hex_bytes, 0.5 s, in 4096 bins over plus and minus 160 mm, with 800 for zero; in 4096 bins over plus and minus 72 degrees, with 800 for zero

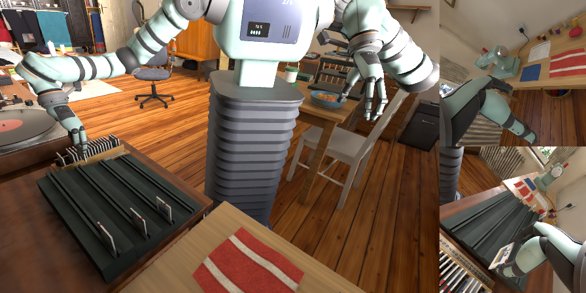R -367 344 518, -9 99 8, 77 12 -63, 31, tips 13 9 104, 13 67 105, 5 38 53. L 312 157 462, 0 100 0, -13 0 99, 81, tips 13 10 103, 18 -89 104, 3 -90 105. Base. Camera 1217, 4 52 85, 100 -7 0

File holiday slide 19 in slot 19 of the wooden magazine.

6B84B8831823807805CDF8008008008008008008008008008047FF802800800800000800800800800800800800800800800800800
